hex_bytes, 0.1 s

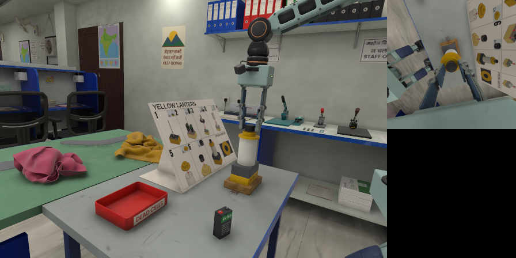R 192 121 704, 0 100 1, -82 0 57, 40. Base. Camera 337, 1 21 98, 100 -6 0

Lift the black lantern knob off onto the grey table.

8008008007FB800ADCB5C800800800
